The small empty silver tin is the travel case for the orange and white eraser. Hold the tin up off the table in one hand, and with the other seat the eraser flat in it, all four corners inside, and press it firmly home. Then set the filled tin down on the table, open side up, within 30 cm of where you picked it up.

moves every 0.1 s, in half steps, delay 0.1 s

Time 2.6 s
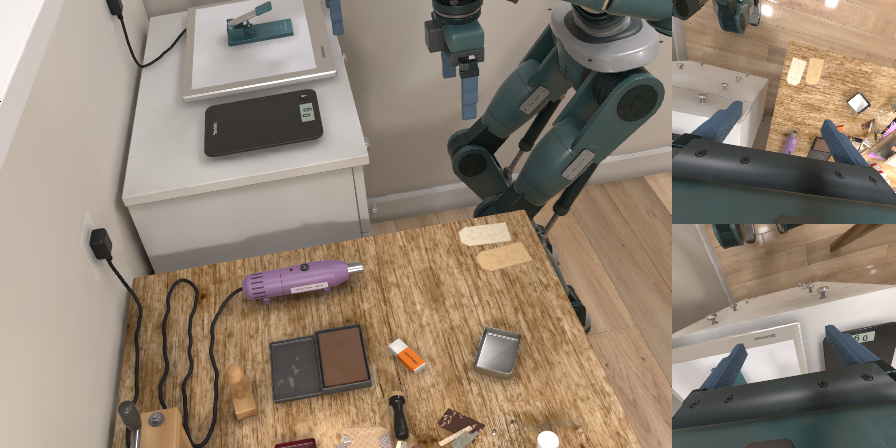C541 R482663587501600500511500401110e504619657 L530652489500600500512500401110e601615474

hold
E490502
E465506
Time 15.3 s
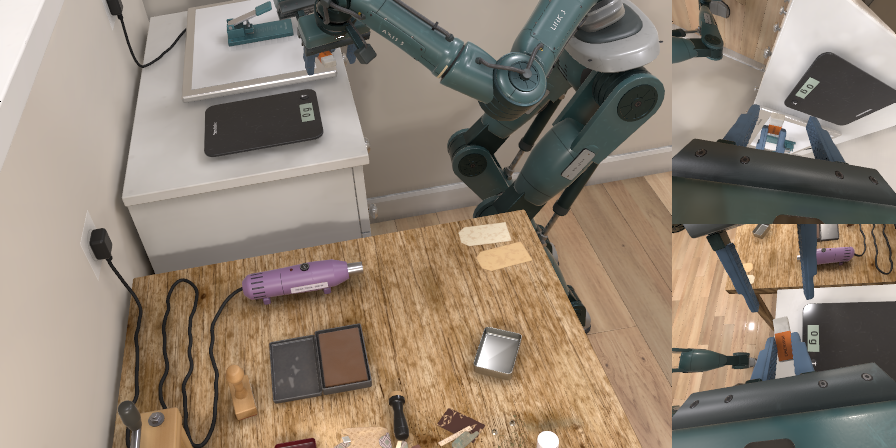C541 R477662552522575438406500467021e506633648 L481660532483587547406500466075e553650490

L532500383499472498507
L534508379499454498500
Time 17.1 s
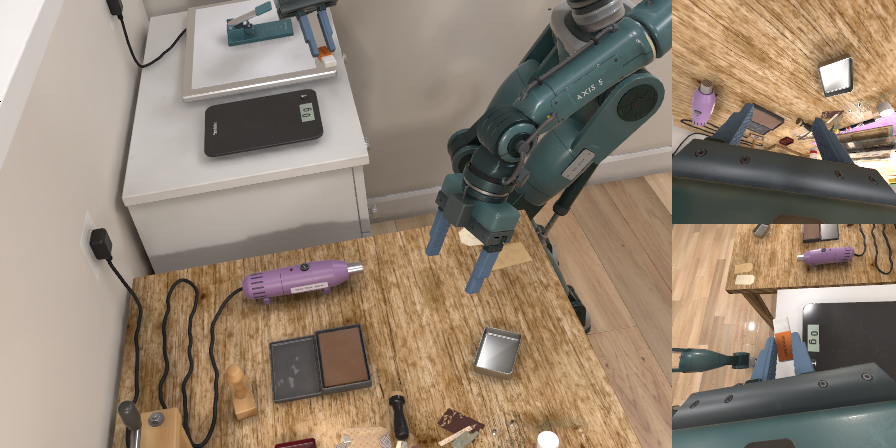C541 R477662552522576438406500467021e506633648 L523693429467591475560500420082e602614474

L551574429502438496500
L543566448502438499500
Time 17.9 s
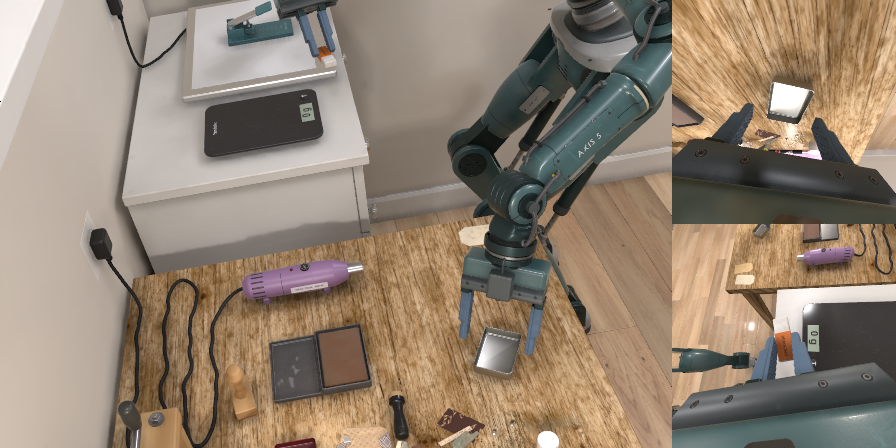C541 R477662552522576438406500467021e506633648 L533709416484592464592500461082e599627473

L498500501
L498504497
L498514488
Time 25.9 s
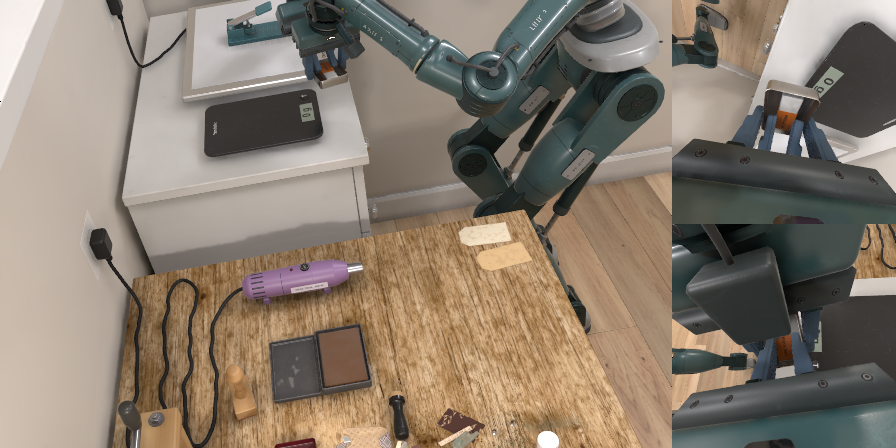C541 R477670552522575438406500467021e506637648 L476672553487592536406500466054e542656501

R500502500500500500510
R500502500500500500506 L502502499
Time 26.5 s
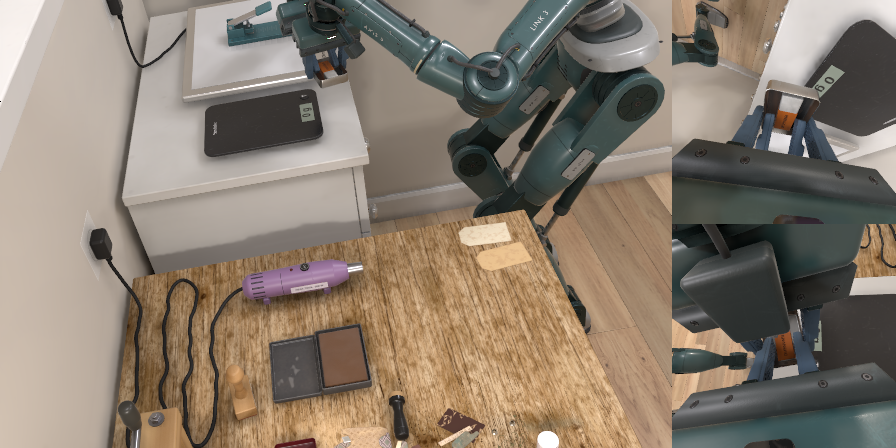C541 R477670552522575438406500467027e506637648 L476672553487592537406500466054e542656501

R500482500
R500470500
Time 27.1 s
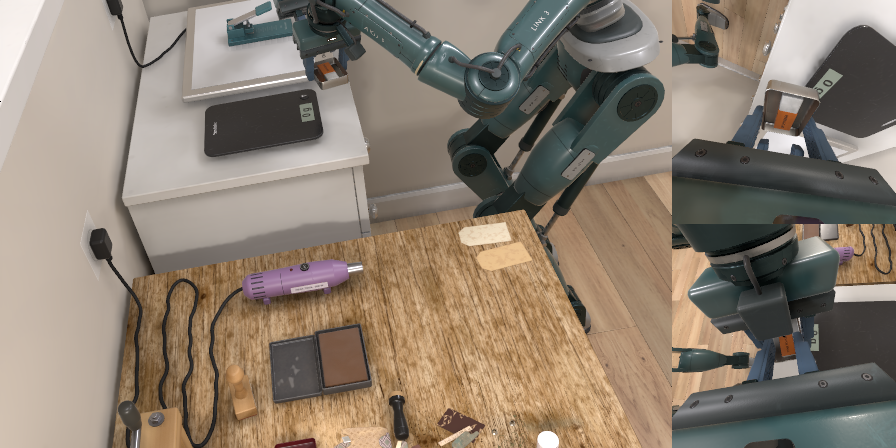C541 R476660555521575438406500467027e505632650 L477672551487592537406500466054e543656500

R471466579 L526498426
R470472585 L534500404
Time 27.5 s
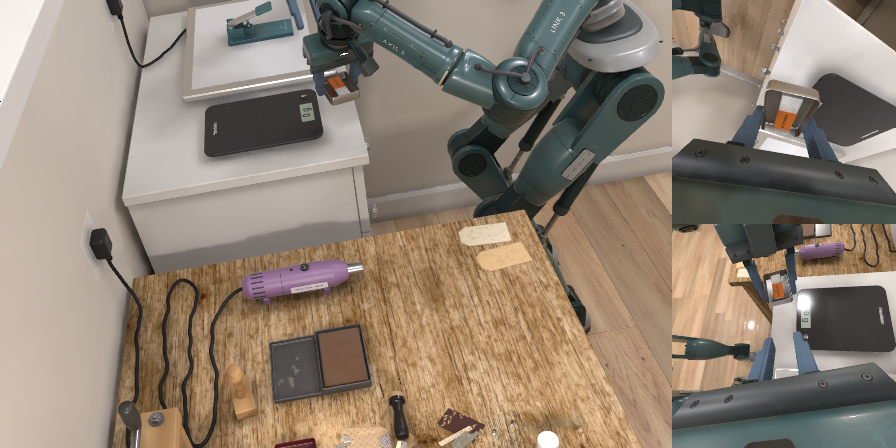C541 R471654571521575438406500467031e504631662 L483672532487592537406500466054e554654490

R489492532 L541516388
R496496514 L543520390
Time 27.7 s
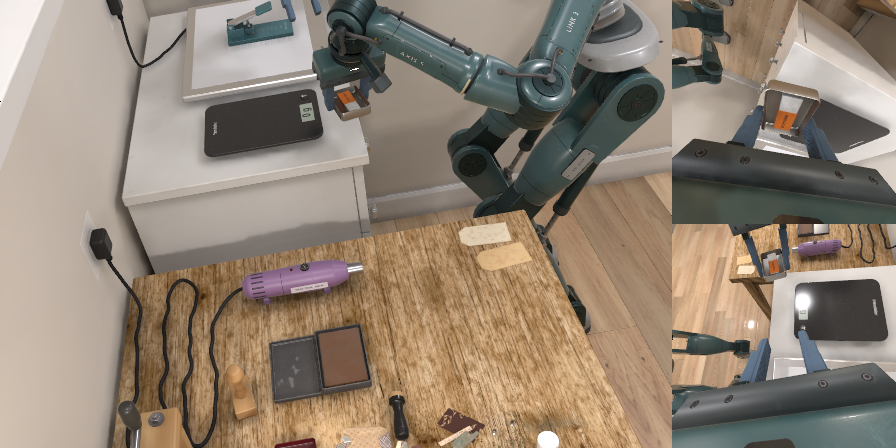C541 R469653575521575438406500467049e504630665 L487674520487592537406500466054e562653485

L544524391
L545530393e569476468
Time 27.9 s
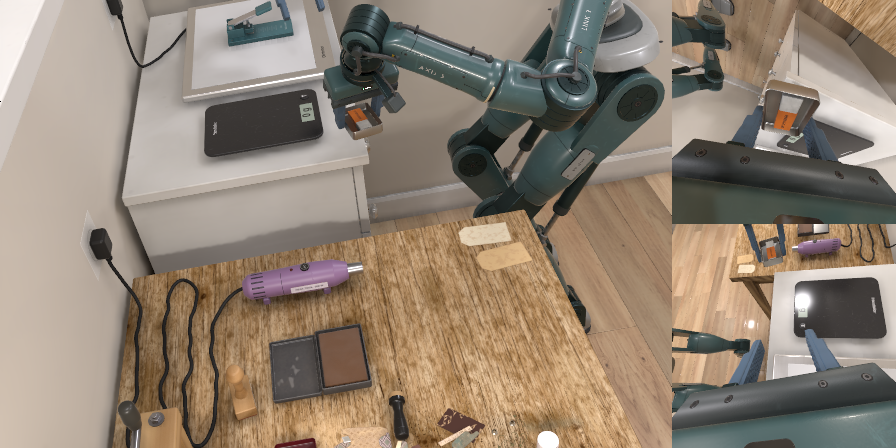C541 R469653575521575438406500467060e504630665 L492676509487592537406500466054e570651481

R500502500 L545536393e567472472
L545542396
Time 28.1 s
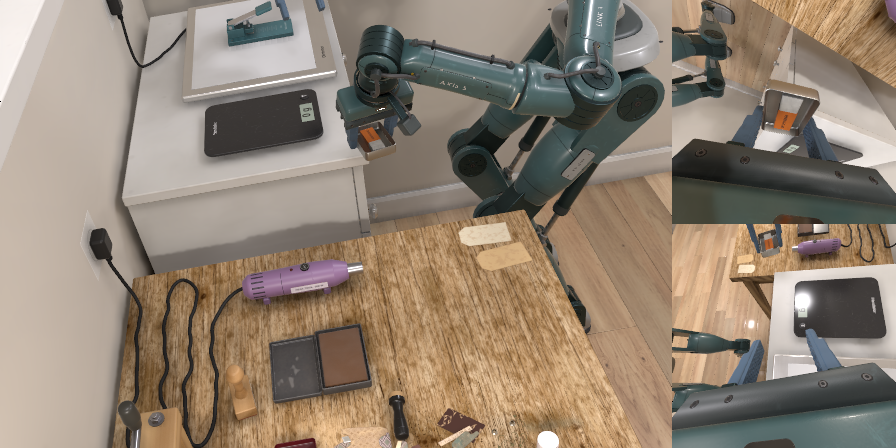C541 R469653575521575438406500467060e504630665 L497680498487592537406500466054e577649478

L544548401
L542556405
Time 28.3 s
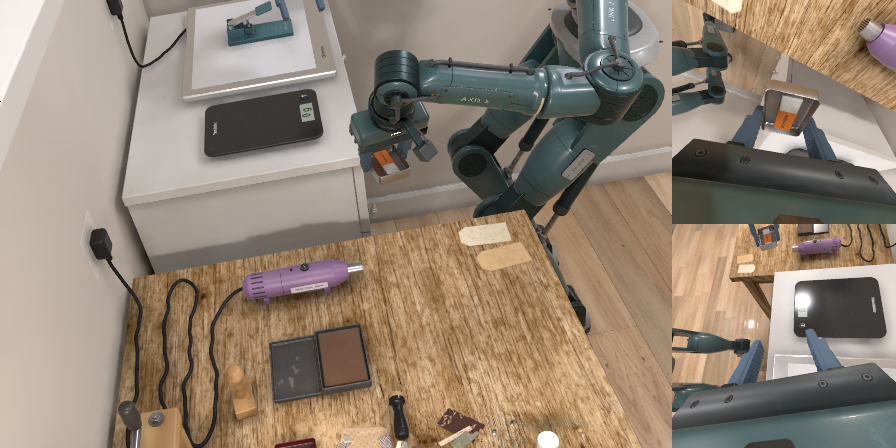C541 R469653575521575438406500467060e504630665 L501685487487592537406500466054e582646476

L542564408
L540574415
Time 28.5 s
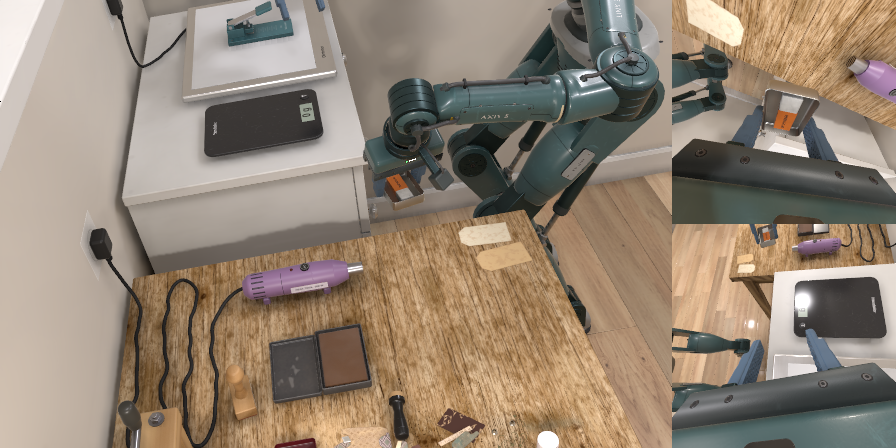C541 R469653575521575438406500467060e504630665 L506691478486592537406500466054e586645476

L534582424
L526584443
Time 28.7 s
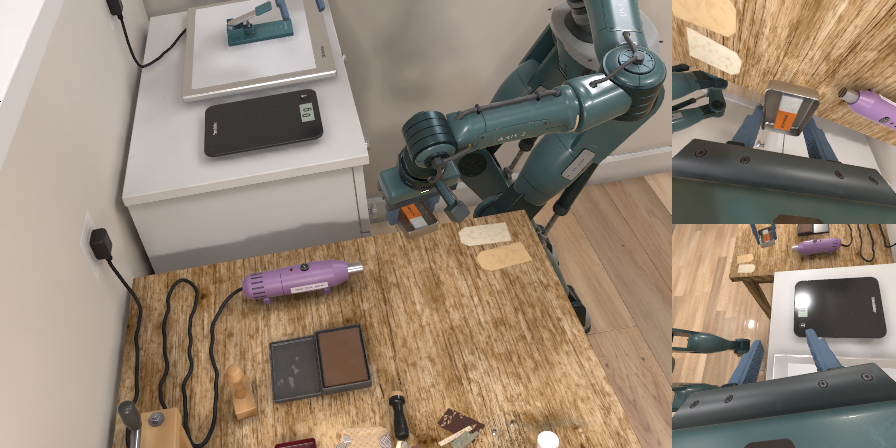C541 R469653575521575438406500467060e504630665 L510700469486592537406500466054e587646476

L517578461
L510566477
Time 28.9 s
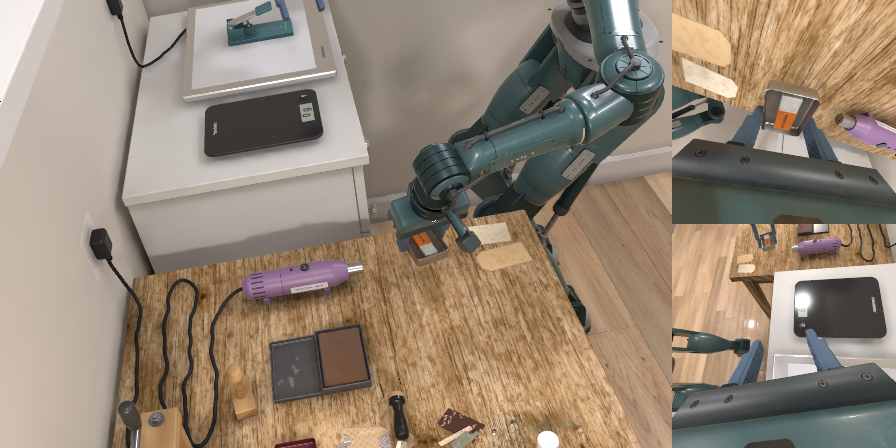C541 R469653575521575438406500467060e504630665 L512708465486592537406500466054e587649477

L506554488
L502538496
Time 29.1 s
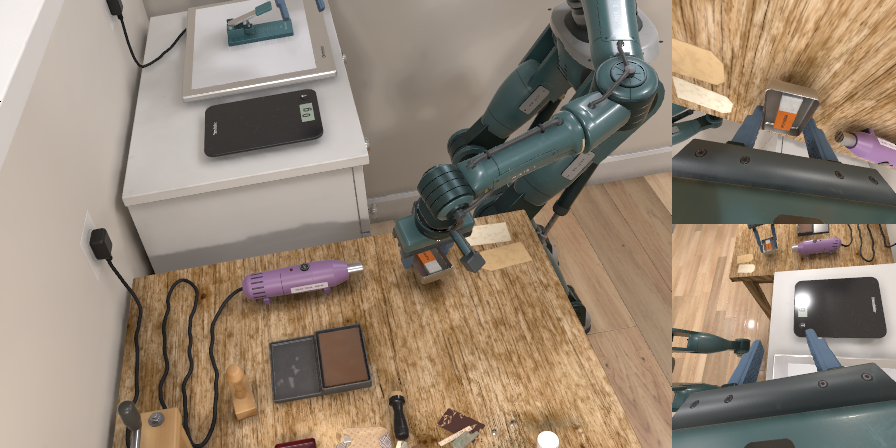C541 R469653575521575438406500467060e504630665 L513714464487592537406500466054e586652478

L500524500
L500514500
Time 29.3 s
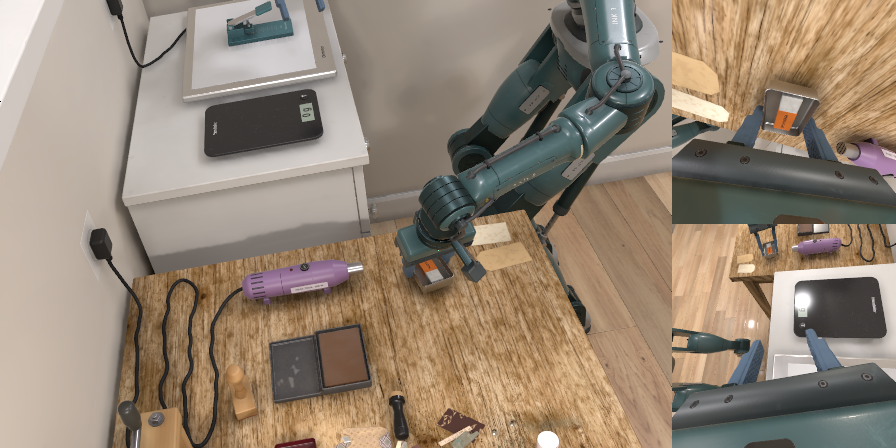C541 R469653575521575438406500467060e504630665 L513717463487592537406500466054e585653478

L500510500
hold
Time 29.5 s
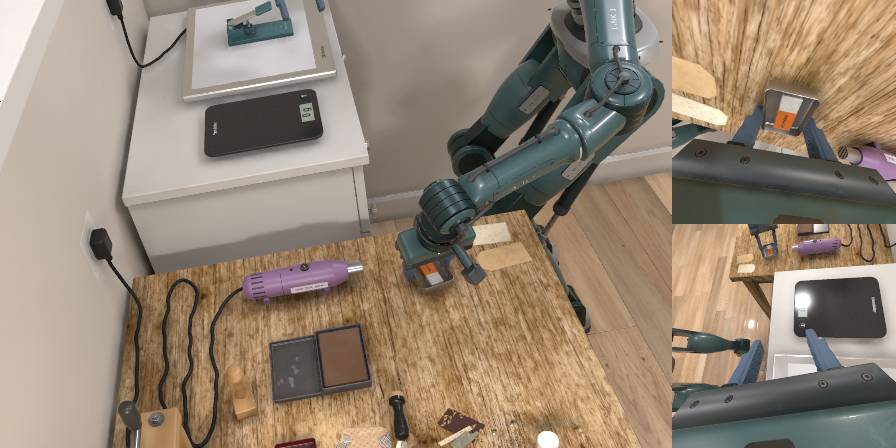C541 R469653575521575438406500467060e504630665 L513718463487592537406500466054e585653478

hold
hold
L500502500500500500522
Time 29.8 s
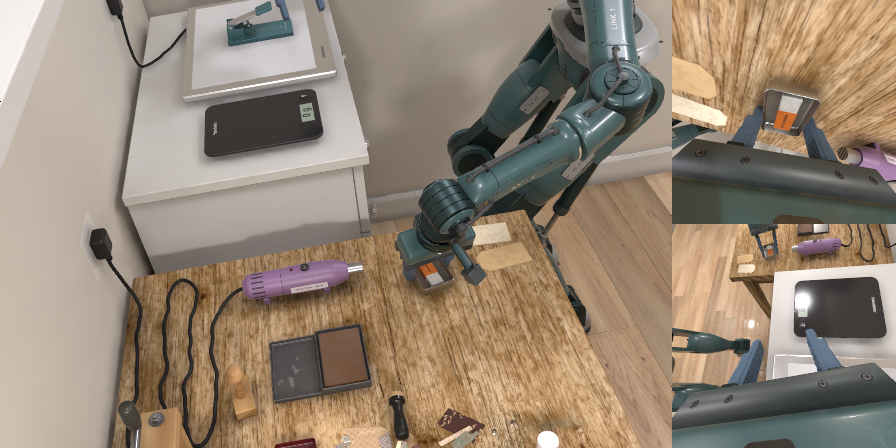C541 R469653575521575438406500467060e504630665 L513718463487592536406500466054e585653478

hold
hold
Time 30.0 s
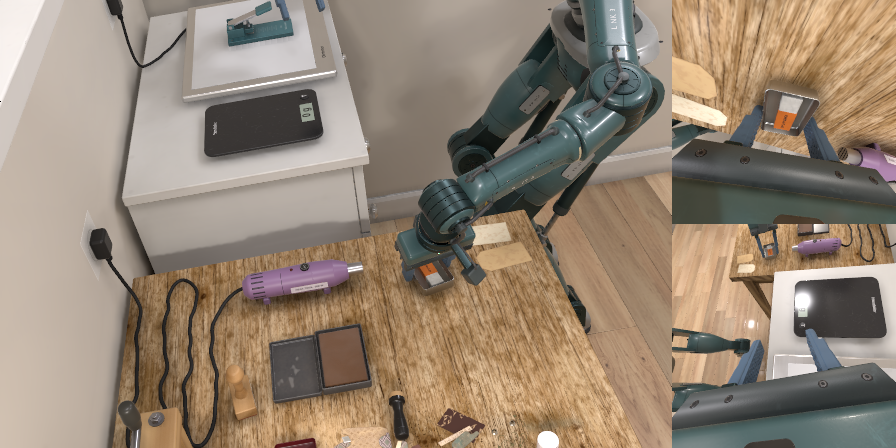C541 R469653575521575438406500467060e504630665 L513718463487592536406500466066e585653478

L501502502
hold
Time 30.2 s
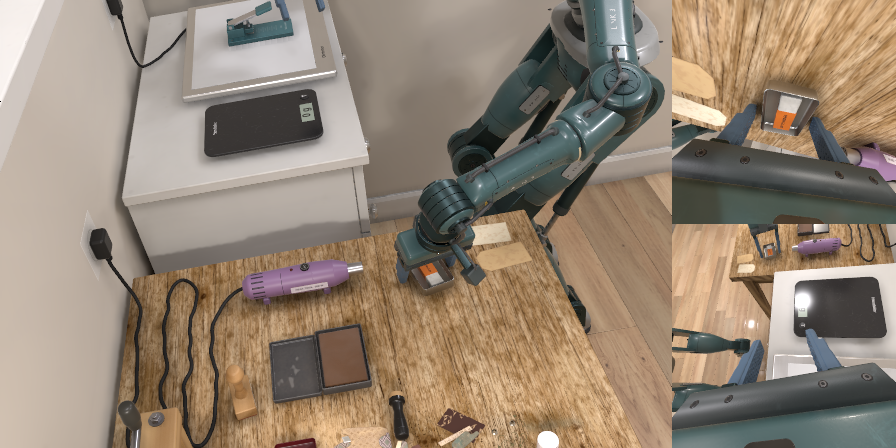C541 R469653575521575438406500467060e504630665 L513718463487592536406500466076e585653478

hold
L500494500
L502482496
L503452490
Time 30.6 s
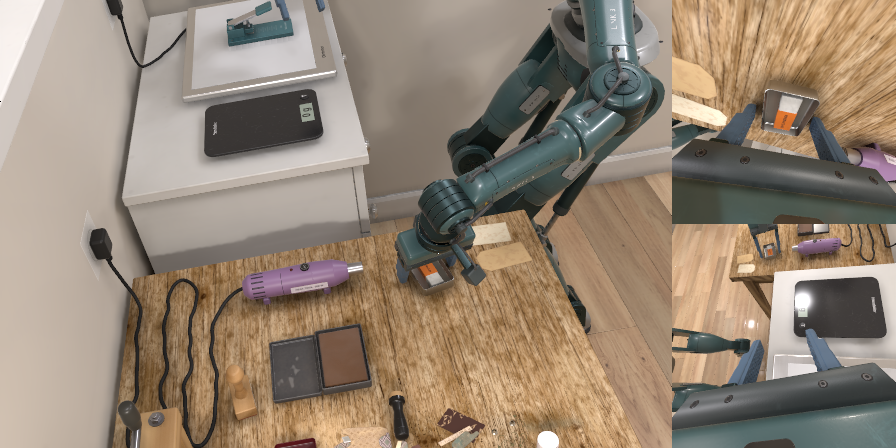C541 R469653575521575438406500467060e504630665 L513717463487592537406500466076e585653478

L506420485
L508400481
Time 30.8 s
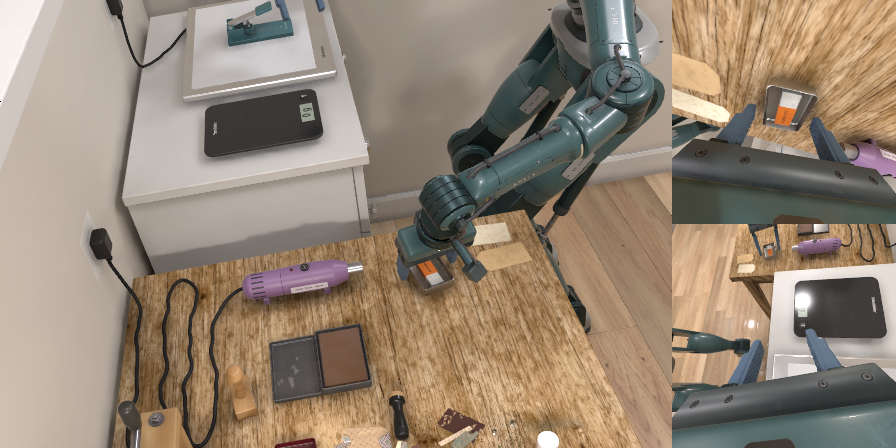C541 R469653575521575438406500467060e504630665 L513711462487592536406500466076e586649477

L507394479
L506410482
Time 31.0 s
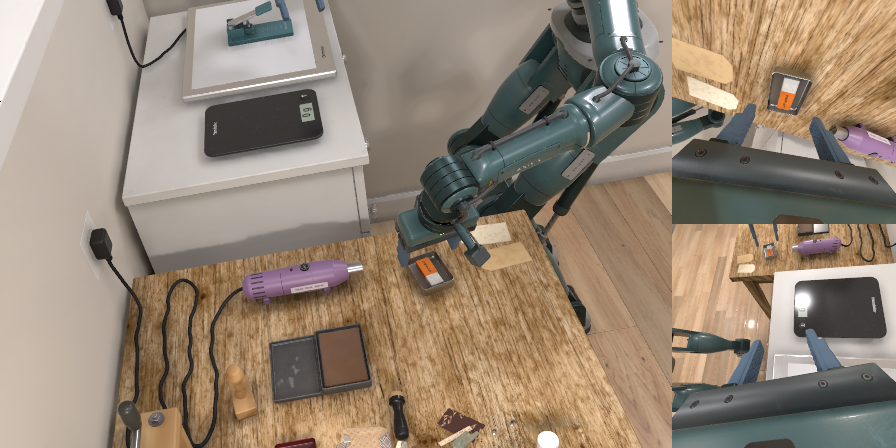C541 R469653575521575438406500467060e504630665 L514700460487592536406500466076e587645476

L506436488
L502466493
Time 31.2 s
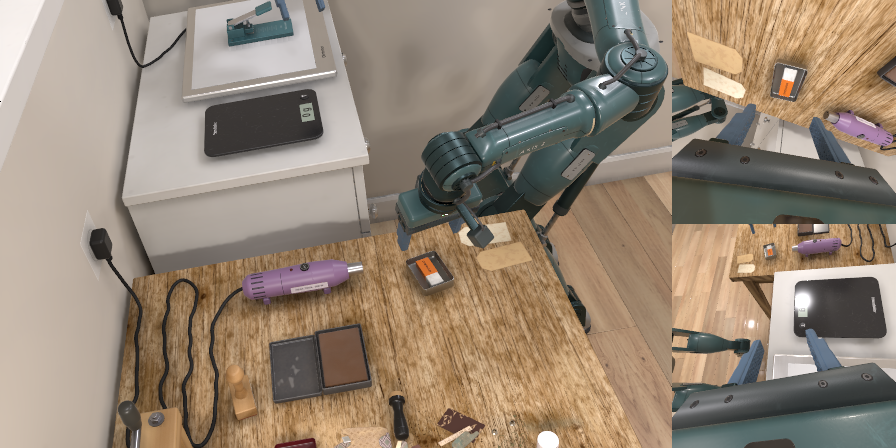C541 R469653575521575438406500467060e504630665 L514692458487592536406500466076e587643475

hold
L500498500
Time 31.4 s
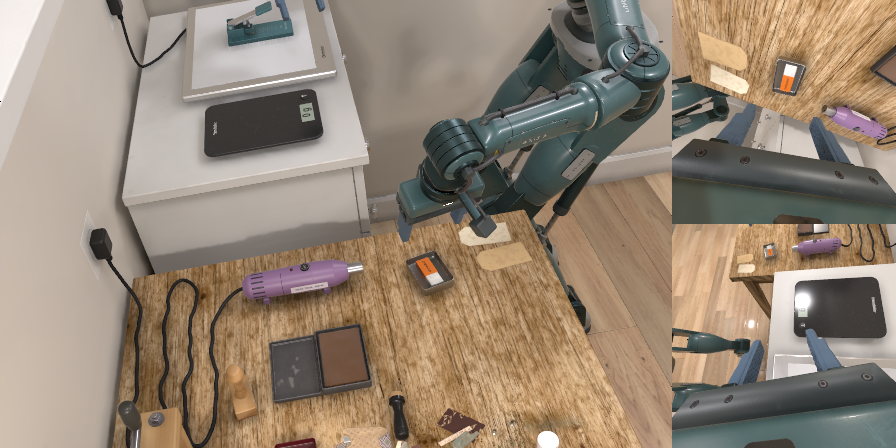C541 R469653575521575438406500467060e504630665 L515689458487592537406500466076e587643475

hold
hold
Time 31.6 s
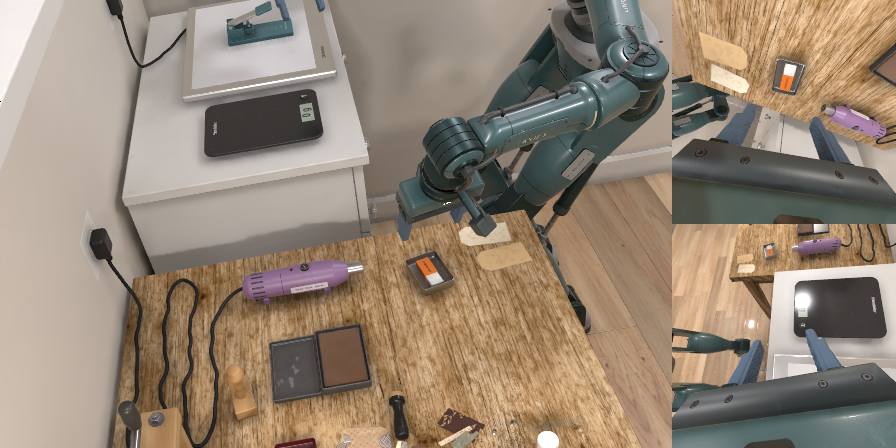C541 R469653575521575438406500467060e504630665 L515689458487592537406500466076e587643475

hold
hold
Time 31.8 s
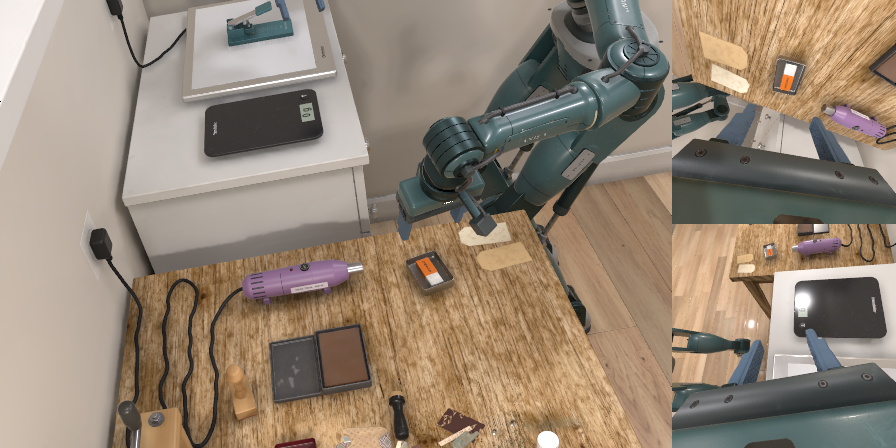C541 R469653575521575438406500467060e504630665 L515689458487592537406500466076e587643475

hold
hold
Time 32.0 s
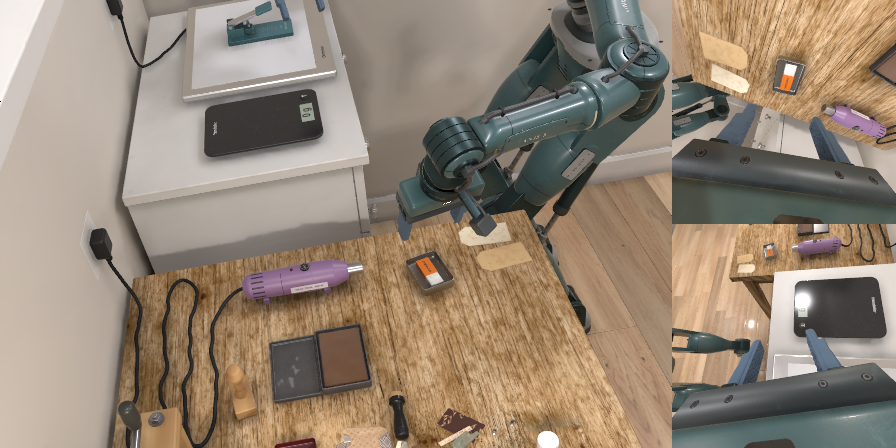C541 R469653575521575438406500467060e504630665 L515689458487592537406500466076e587643475

hold
hold
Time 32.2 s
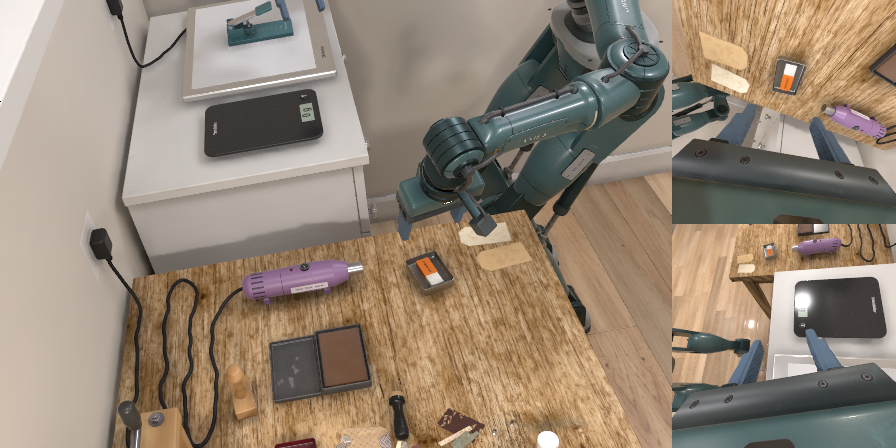C541 R469653575521575438406500467060e504630665 L515689458487592537406500466076e587643475

done
